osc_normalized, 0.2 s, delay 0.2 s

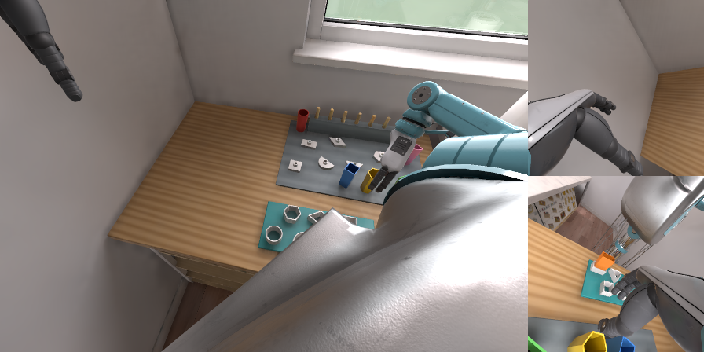R 155 -535 137, 0 0 -100, -19 98 0, 51, tips 15 14 124, 21 80 126, 4 80 125. L 472 -28 499, 0 0 -100, -100 0 0, 96, tips 15 12 123, 21 -106 124, 4 -106 125. Base. Head -40 54. Camera 81 -47 661, 45 -38 -81, -64 -77 0

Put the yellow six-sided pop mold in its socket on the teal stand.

[0.042, -0.080, -0.062, -0.008, 0.004, 0.119, -0.07, 0.000, 0.000, 0.000, 0.000, 0.000, 0.000, 0.000, 0.000, 0.000, 0.000, 0.000, 0.000, 0.000, 0.000, 0.000, -1.00, 0.000, 0.000, 0.000, 0.000, 0.000, 0.000, 0.000, 0.000, 0.000, 0.000, 0.000, 0.000, 0.000, 0.000]
